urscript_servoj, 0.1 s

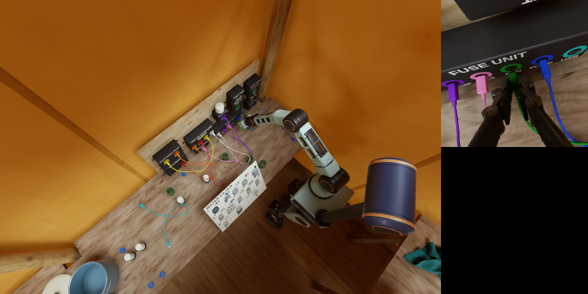R joints 4 58 2 87 6 1 -10, 736 -27 73, 56 0 -83, 0 -100 0, 12. Torso joints 420. Base. Camera 200 582 1453, 32 -25 -91, -68 -73 -3
servoj([0.0772, 1.0188, 0.0406, 1.5217, 0.1086, 0.0093, -0.1779])
rq_move(233)
set_torso([0.420])
set_base([0.000, 0.000, 0.0000])

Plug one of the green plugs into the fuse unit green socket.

servoj([0.0739, 1.0333, 0.0370, 1.4897, 0.1095, 0.0250, -0.1764])
rq_move(255)
